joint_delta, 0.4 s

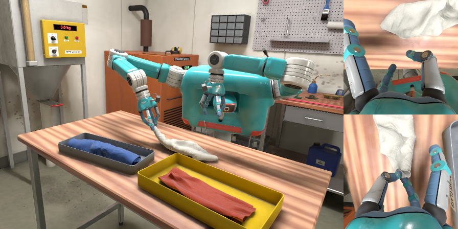R joints 90 86 -86 126 116 -60 117, 366 -238 92, -3 39 -92, 42 -83 -37, 0, tips 0 -4 122, 75 0 122, 0 6 123, -76 0 122. L joints 106 31 -65 113 -77 93 46, 316 4 173, 9 -2 -100, 50 -86 7, 34, tips 0 24 123, 96 0 109, 0 -24 123, -96 0 108. Torso joints 381. Base. Camera 1304 235 450, -89 -37 -28, -39 92 4

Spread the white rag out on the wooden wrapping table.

R500500500500501500500500t500522483i500500500m500467471r500500500 L459505480478468493387501t500501500i500500500m500499500r499500500 B500500500
